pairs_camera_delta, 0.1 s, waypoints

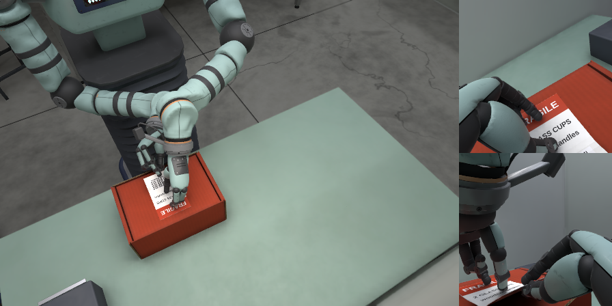R -172 47 786, 34 93 -11, -65 15 -75, 0, tips 8 33 105, 15 40 104, 5 37 59. L -140 102 762, -34 64 69, -44 -75 49, 15, tips 13 -20 104, 13 -58 105, 6 -37 62. Base. Camera 800, -2 -58 -82

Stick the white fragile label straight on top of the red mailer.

R: position x=-4 y=+2 z=+0 rotation rx=-0.1 ry=+0.0 rz=+0.0 thumb thumb_x=+2 thumb_y=-5 thumb_z=+0 index index_x=-1 index_y=+8 index_z=+1 middle middle_x=+0 middle_y=+0 middle_z=+0 | L: position x=+0 y=+1 z=+4 rotation rx=+0.3 ry=+0.0 rz=-0.1 grip=-11 thumb thumb_x=+0 thumb_y=-9 thumb_z=-2 index index_x=+0 index_y=+8 index_z=-2 middle middle_x=+0 middle_y=+0 middle_z=-2 | base forward=+0 left=+0 turn_left=+0.0
